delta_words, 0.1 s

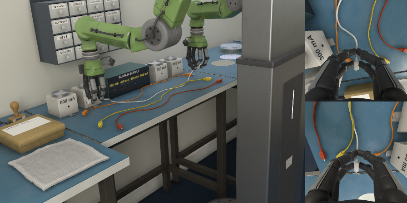R 178 425 1632, -2 100 0, -71 -2 71, 0, tips 19 -1 147, 18 9 148, -18 12 146, -18 -11 145. L -240 422 1258, -1 100 1, 52 1 -86, 0, tips 18 6 147, 18 -6 147, -18 -11 146, -18 13 146. Base. Camera 1248, -2 34 94, 100 7 0

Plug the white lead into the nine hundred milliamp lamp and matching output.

R left 9 up 2 near 3 ccw 13 tipleft 2t500525484i500463475m500468482r500530482 L right 34 up 7 away 34 cw 11 open 1t500475485i500535477m500533480r500467480 B500500500
